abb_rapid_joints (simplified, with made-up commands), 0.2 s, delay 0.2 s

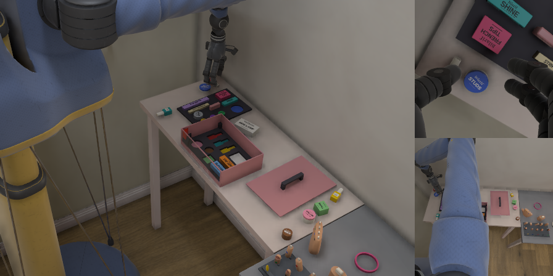R joints 87 3 -124 75 -56 5 -40, 797 83 91, 0 0 -100, -90 -43 0, 58, tips 0 -41 176, 15 40 178, -15 40 178. Torso joints 927. Camera -454 -1245 1325, 51 56 -65, 76 -65 4
MoveAbsJ [87.5,3.2,-124.4,75.4,-56.0,5.4,-40.4], v10, fine, tool0;
g_MoveTo 58.1;
Set_thumb [0.0,-41.0,176.4];
Set_index [15.2,39.5,177.8];
Set_middle [-15.2,39.7,177.7];
Set_torso [926.8];

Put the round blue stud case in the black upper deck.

MoveAbsJ [87.3,-3.4,-129.5,71.5,-51.7,8.9,-62.7], v150, fine, tool0;
g_MoveTo 58.2;
Set_thumb [0.0,-41.3,176.4];
Set_index [15.2,39.2,177.8];
Set_middle [-15.2,40.0,177.7];
